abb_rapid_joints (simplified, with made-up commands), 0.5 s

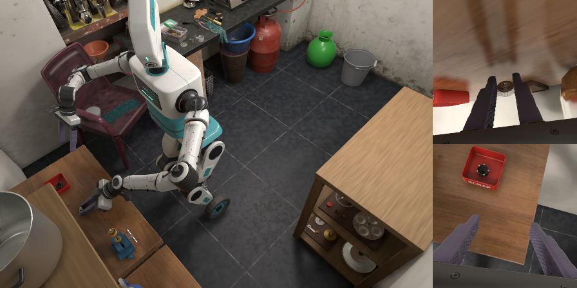R joints 72 39 -58 110 60 -97 -129, 539 -158 977, 45 7 -89, 17 -99 0, 82. L joints 86 46 -111 100 -156 27 -107, 638 135 873, 73 -38 -56, 46 89 -1, 26. Torso joints 336. Base. Camera 516 990 2040, -36 -50 -79, -77 64 -5
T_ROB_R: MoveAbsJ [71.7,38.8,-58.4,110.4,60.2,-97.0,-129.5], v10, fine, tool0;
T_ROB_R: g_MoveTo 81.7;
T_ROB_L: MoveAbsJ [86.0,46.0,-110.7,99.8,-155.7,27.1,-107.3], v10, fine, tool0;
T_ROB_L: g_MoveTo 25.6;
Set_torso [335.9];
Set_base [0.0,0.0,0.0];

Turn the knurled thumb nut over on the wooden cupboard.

T_ROB_L: MoveAbsJ [84.1,46.1,-109.4,99.1,-156.7,26.8,-108.0], v20, fine, tool0;
T_ROB_L: g_MoveTo 0.5;
